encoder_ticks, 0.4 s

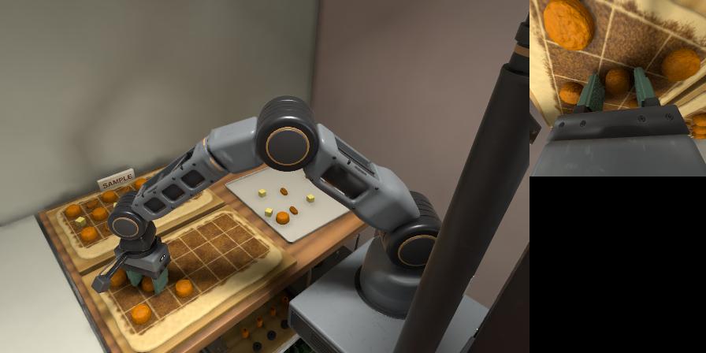R joints -47 44 84 -1 52 -72, 422 387 42, 0 -1 -100, 87 50 0, 49. Torso joints 487. Base. Camera -134 545 670, 62 -55 -56, -66 -75 1
1512,2551,3005,2040,2639,1226,49,487,0,0,2048

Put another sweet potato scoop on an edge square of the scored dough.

1515,2528,3005,2040,2663,1223,50,487,0,0,2048
